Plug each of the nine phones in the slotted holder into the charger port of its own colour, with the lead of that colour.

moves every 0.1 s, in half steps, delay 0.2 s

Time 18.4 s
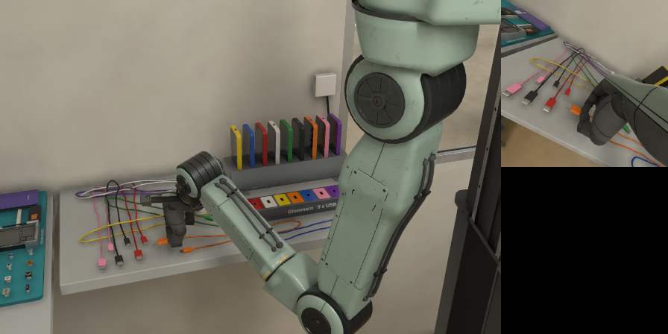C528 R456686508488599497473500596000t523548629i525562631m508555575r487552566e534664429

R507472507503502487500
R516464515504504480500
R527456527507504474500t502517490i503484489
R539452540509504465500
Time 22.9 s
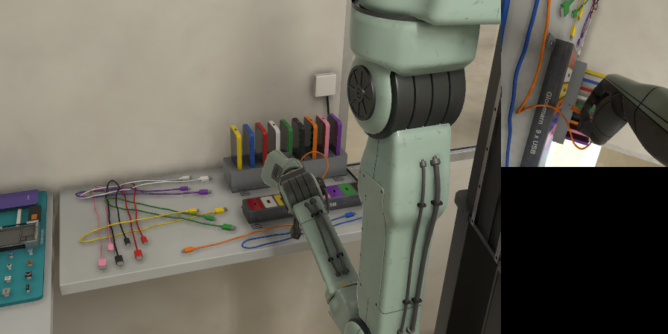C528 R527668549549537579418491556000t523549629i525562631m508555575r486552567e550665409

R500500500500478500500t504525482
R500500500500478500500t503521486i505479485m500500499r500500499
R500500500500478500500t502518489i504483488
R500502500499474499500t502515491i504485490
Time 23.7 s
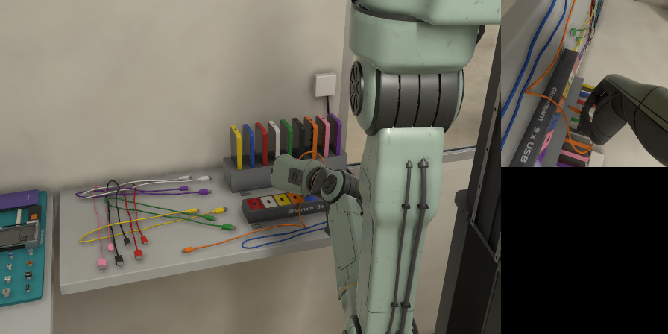C528 R526668549518537591403492522000t523548630i525563631m508554574r486552566e548665409

R502502504499456499500t505528480i507474479
R500502506499448499500t505530477i507472476
R500502506499444499500
R502502507499444499500
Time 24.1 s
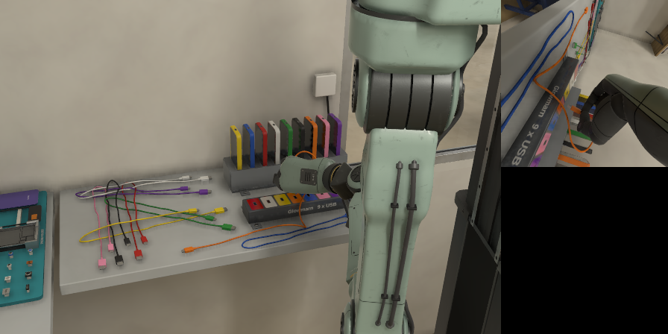C528 R525669549491537593400493494000t523548629i525562631m508554575r486552567e548666418

R502502507497454500500
R499502504496468499500
R499500501499482499500t505528479i507473478
R499500501499492499500t504526481i506475480
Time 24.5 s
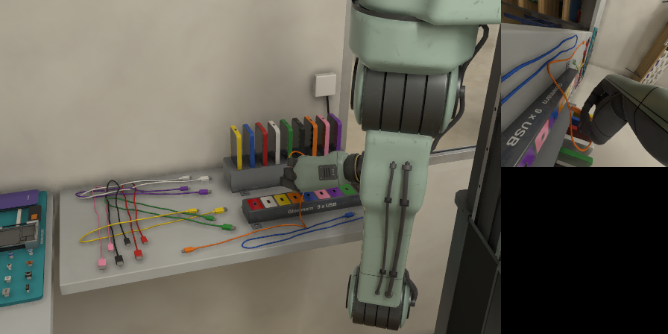C528 R523669550456536582411493456000t523549629i525563631m508554575r486552567e554663438

Rt503522485i505478484m500500499r500500499
R500500500t502519488i504482487m500501498r500501498
Rt502515491i504485490m500500499r500500499
hold
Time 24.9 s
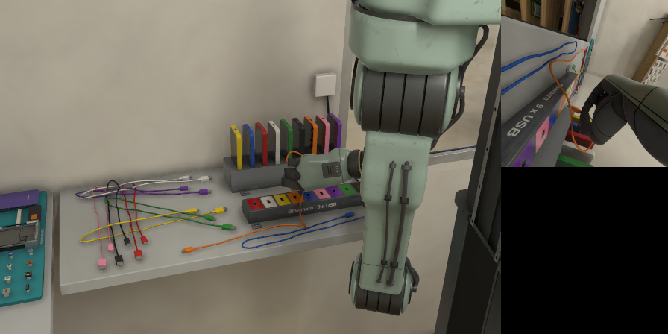C528 R523669550449537578415493448000t523549629i525563631m508554575r486552567e555662443

Rm500499501r500500501
Rr500500501
Rm500500501
R500500500500506500500m500500501
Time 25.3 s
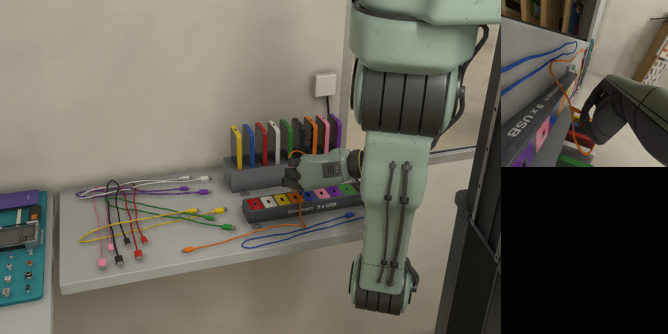C528 R523669550450538578415493448000t523548630i525563632m508554574r486552566e555662443

R500500500500514500500
R500500497501526499500
R498500496500542497500
R496500496500554497500t502519488i504482487
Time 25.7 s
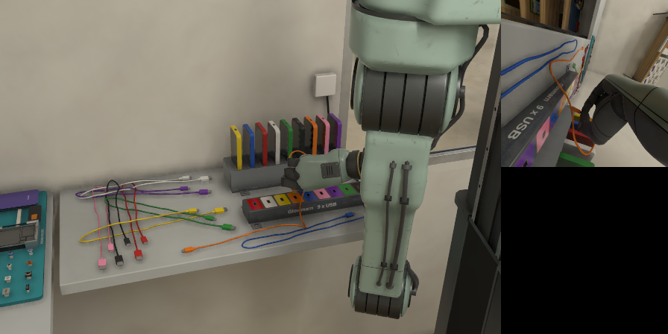C528 R523669551454538580412493453000t523548630i525563632m508554575r486552567e554662440

R497498495501558499500t503521486i505480485
R500498494501558499500t504524483i506477482
R500498497501548499500t504526481i506475480
R500498497501536499500t505529478i507473477
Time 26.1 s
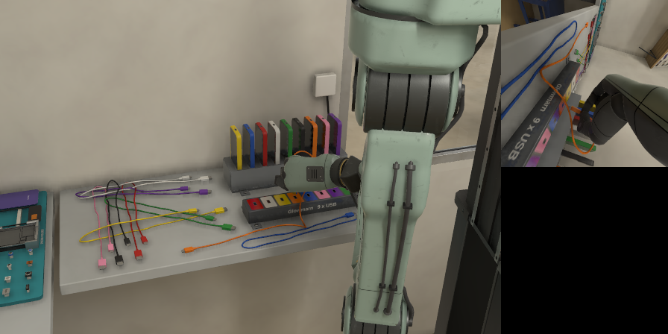C528 R524669551487539591401495488000t523548630i525563632m508554575r486552567e549665422

R501500499501532499500t505530477i507472476
R499502499501532499500
R499500499501530499500
R499498499501526499500
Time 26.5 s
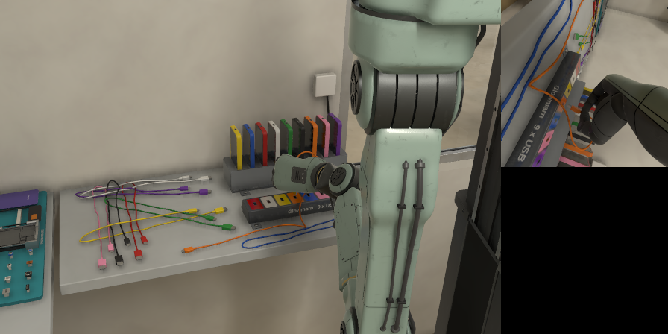C528 R526669550516539591402496519000t523549630i525562631m508554575r486552567e548666412

R497500500501524499500t504527480i506474479
R499500501501524499500t503523484i505477483m500500499
R500500500501524499500t502520487i504481486m500501498r500501499
R500500500500524500500t502516490i504484489r500500499
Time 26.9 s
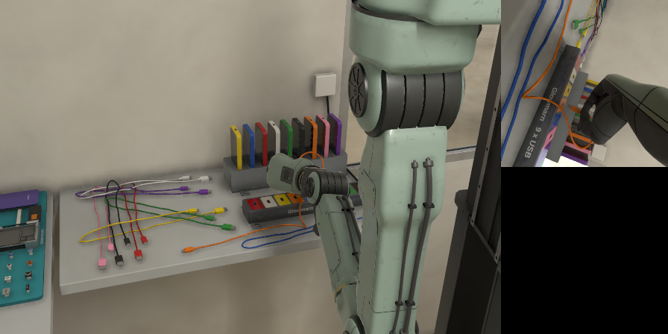C528 R526669550536538585408497540000t523549630i525562631m508554575r486552567e549665409

R500500500500520500500t502515490i503485489m500501500
R501500501501512499500m500499501r500499500
Rm500499502r500500501
hold
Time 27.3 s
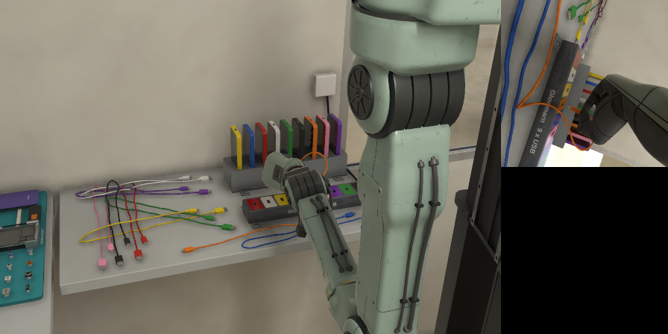C528 R527669550550538578416497555000t523548630i525563632m508555573r486552566e549665411

Rr500500501
hold
hold
R499500499501492499500
R498502496504486498500
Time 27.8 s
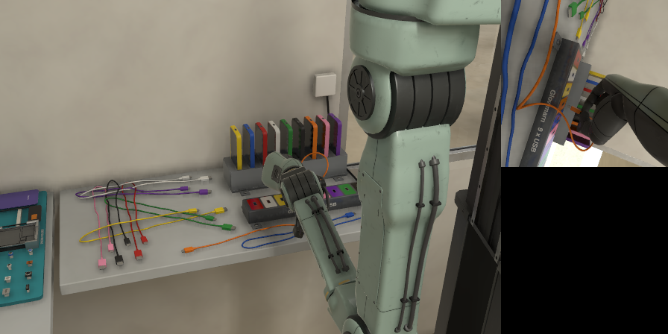C528 R527669550551537577417497556000t523548630i525563631m508554575r486552567e549665411

R501502496507482498500
R501502496505480497500
R501500496505478497500
R501500496507478498500
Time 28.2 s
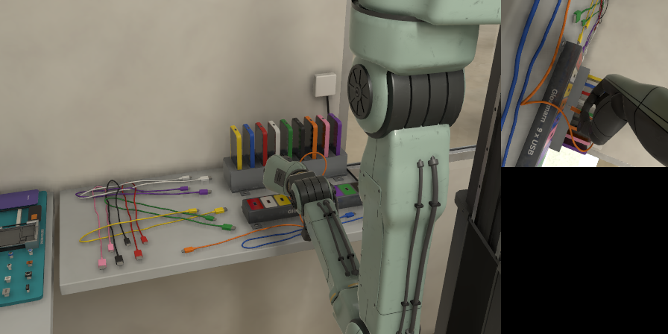C528 R527669549543534584412497547000t523548630i525563631m508554575r486552567e550665408

R501502496507480498500
R500502497505480497500
R500500497507478495500
R500500497508476497500
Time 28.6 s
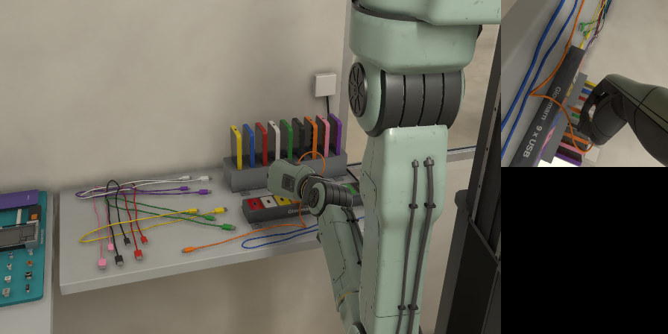C528 R526669549529529591405497532000t523548630i525563631m508554575r486552567e549665405

R500502497508474497500
R499500499507476498500
R499498499507482498500
R499500499504488498500
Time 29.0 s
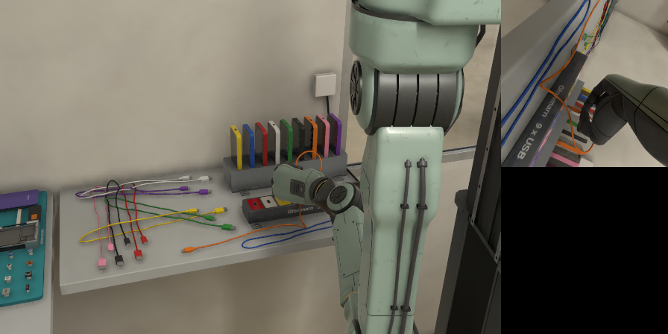C528 R525669548513523597401498514000t523548630i525563631m508554575r486552567e548665405

hold
hold
R500500500497502500500
R500502503492512500500
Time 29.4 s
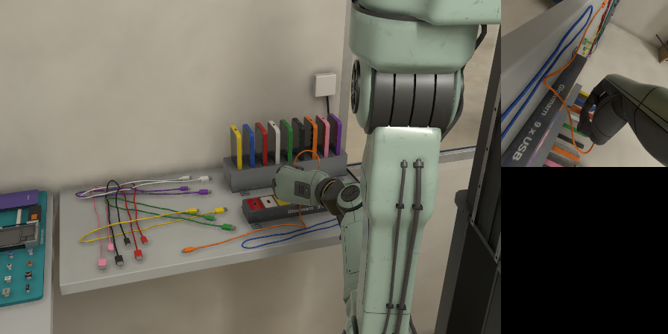C528 R525669548506520598400499506000t523548630i525563631m508554575r486552567e547665407

R499504507485522502500
R498504509482524502500t502517489i503483488
R500504508482524502500t503521486i504480485
R500504506487516502500t503524483i505477482
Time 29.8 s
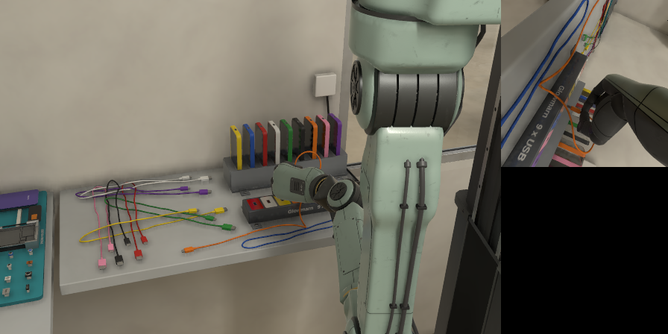C528 R525670549516528595401499517000t523548630i525563631m508554575r486552567e548665407

R501506501t503522486i504480485
R501508499t502518489i504483488m500501499r500500499
R501508499t502516491i503485490m500500499
R499508499
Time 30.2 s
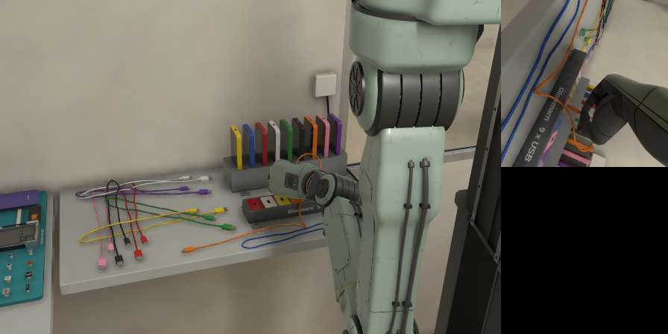C528 R526672550524536590404499526000t523548630i525562631m508554575r486552567e548665409

R498512496t502517490i504484489m500500501r500500501
R500514494t502520487i504481486m500500501
R500516494t503523484i505478483
R498518496t504526482i506476481
